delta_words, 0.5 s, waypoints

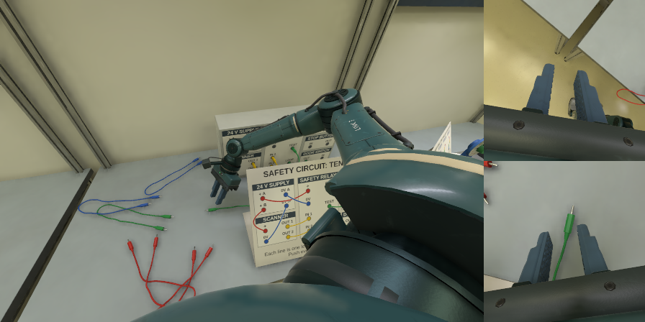R -94 516 406, -39 88 -28, -58 1 82, 30. L -509 217 -133, -31 89 35, 75 0 66, 25. Base. Head -41 40. Camera 585, 0 64 77, 100 0 0

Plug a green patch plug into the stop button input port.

R left 18 down 55 near 7 cw 1 L right 0
